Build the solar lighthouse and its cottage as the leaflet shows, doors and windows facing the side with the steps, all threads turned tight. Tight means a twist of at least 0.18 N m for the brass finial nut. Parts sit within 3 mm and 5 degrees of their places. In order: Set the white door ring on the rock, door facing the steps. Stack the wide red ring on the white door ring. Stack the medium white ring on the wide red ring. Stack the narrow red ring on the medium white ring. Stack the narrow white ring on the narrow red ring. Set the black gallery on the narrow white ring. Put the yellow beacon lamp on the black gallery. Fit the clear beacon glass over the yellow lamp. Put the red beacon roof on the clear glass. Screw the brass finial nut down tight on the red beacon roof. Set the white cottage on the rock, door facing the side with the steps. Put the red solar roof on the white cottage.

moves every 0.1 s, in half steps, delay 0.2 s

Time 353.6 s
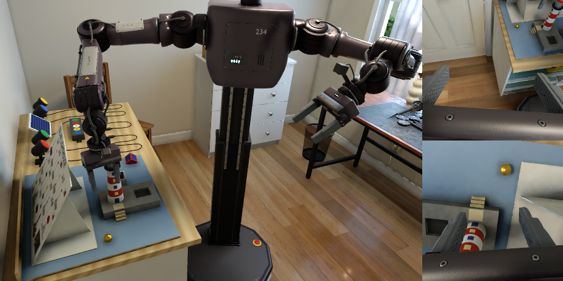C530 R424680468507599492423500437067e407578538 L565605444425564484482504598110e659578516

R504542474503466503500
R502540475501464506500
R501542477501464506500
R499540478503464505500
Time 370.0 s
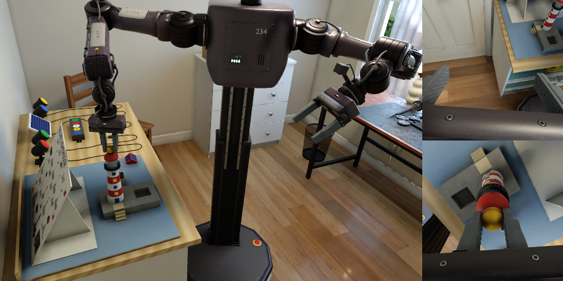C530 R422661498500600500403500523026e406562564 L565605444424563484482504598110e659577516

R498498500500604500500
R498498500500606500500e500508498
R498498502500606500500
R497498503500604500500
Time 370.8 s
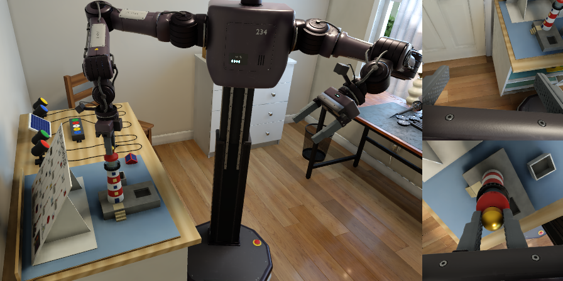C530 R422662498500600500524500597026e406563564 L565605444424563484482504598110e659578516

R497498505500606500500
R497498505500606500500
R499498504500604500500
R499498504500604500500
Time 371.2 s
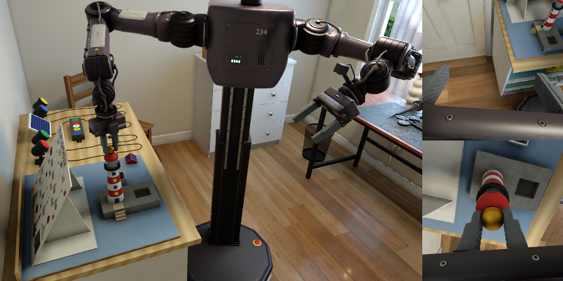C530 R422662498500600499586500551026e406563565 L565605444424563484482504598110e659578516

R499498504500604500500e498508500
R499498506500604500500
R499498506500604500500
R501498506500604500500
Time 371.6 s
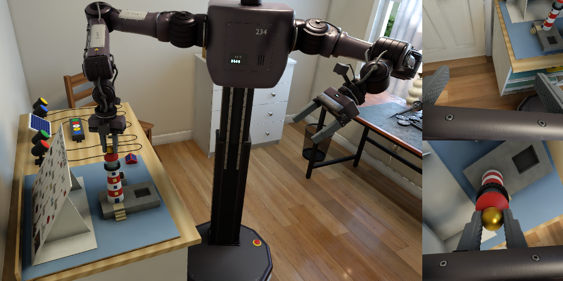C530 R421662498500600500597500475026e406564565 L565605444424564484482504598110e659578516

R501498506500580500500
R501498504500538498500
hold
hold
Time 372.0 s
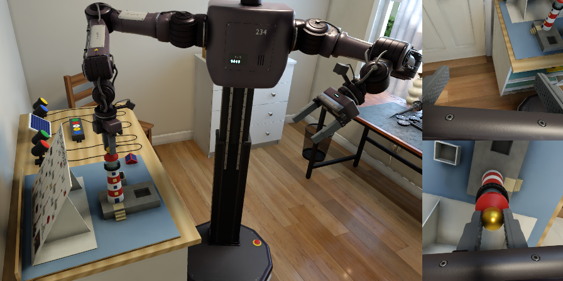C530 R421662498500600500562500422026e406564565 L565605444425564484482504598110e659578516

R501498504500500500500
hold
hold
R501498504500500500510
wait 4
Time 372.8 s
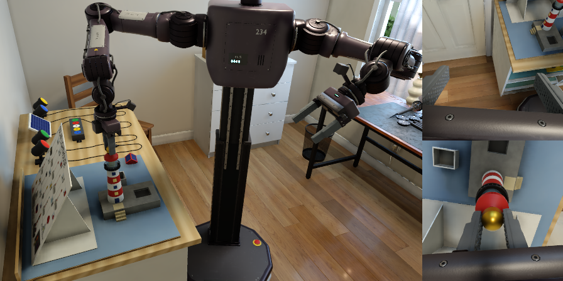C530 R421662498500600500561500421026e406564565 L565605444424564484482504598110e659578516

hold
R502498502500476500500
R502498502500434500500
R502498502500406500500e498504498
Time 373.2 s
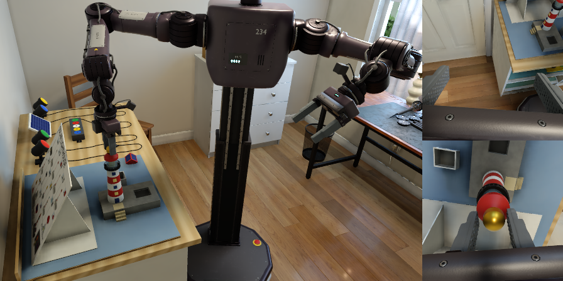C530 R421662498500600500566500425036e406564565 L565605445424564484482504598110e659578516

R502498502498398500500
R500498502498396500500
R501500504500396500500
R500498502500396500500
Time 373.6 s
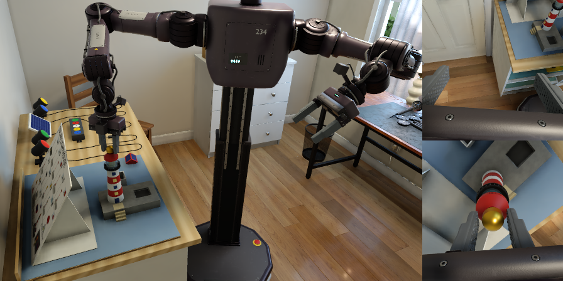C530 R421662498500600500600500490036e406564565 L565605444424564484482504598110e659578516

R502498502500396500500
R502498502500396502500e497506497
R502498502500396500500
R500498502500396500500
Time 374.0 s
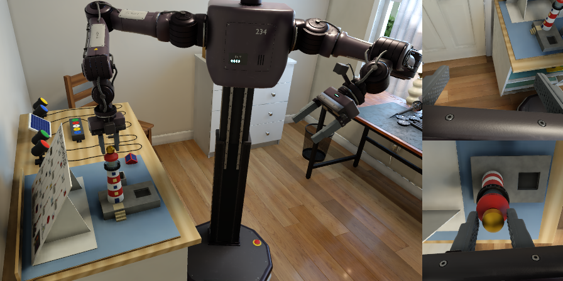C530 R421662498500600500577500564036e406564565 L565605444424564484482504598110e659578516

R501500504500396500500
R502498502498396500500
R500498502498396500500
R500498502500396500500
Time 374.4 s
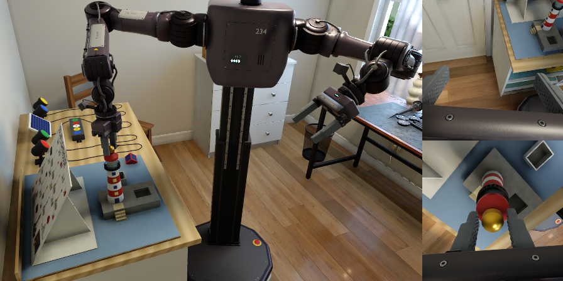C530 R421662498500600500509500600036e406563564 L565605444424564484482504598110e659578516

R501500504500396500500e499504496
R501500504500396500500
R500498502498398500500
R502498502498398500500
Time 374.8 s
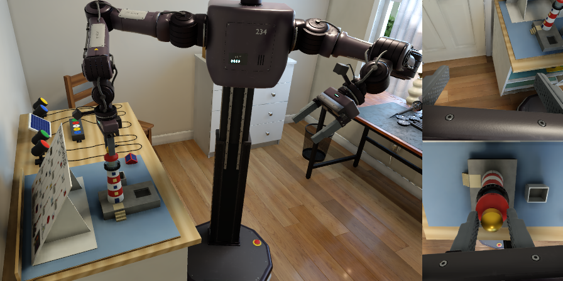C530 R421662498500600500435500576036e406563564 L565606444425564484482504598110e659578516

R502498502500396502500
R502498502500396502500
R500498502500396500500e498504500
R500498502500396500500
